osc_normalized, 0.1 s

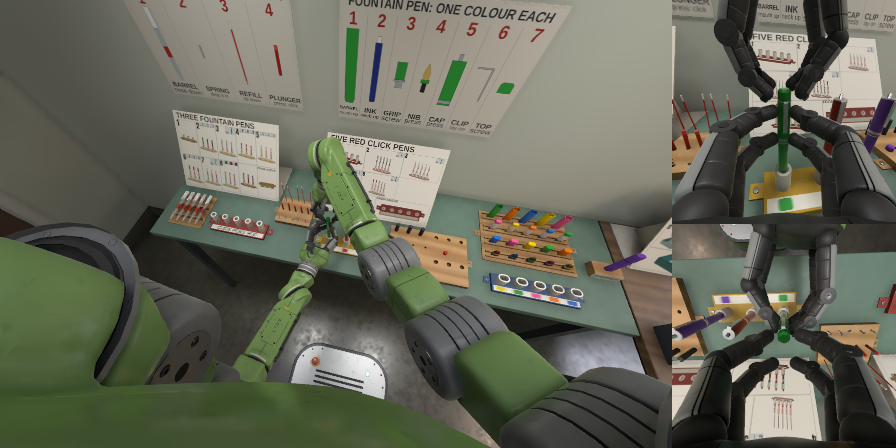R 542 136 148, 0 0 -100, 1 100 0, 22, tips 18 -18 147, 18 19 147, -18 14 146, -18 -14 145. L 518 137 102, 99 -15 -2, -15 -99 0, 10, tips 18 12 146, 18 -13 146, -18 -13 146, -18 13 146. Base. Camera 100 16 840, 51 11 -86, 22 -98 0

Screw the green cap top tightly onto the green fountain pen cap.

[-0.007, 0.023, 0.001, -0.001, 0.001, 0.321, 0.65, 0.000, 0.000, 0.000, 0.000, 0.000, 0.000, 0.000, 0.000, 0.000, 0.000, 0.000, 0.000, 0.000, 0.000, 0.000, 0.000, 0.000, 0.000, 1.00, 0.000, 0.000, 0.000, 0.000, 0.000, 0.000, 0.000, 0.000, 0.000, 0.000, 0.000, 0.000, 0.000, 0.000, 0.000]
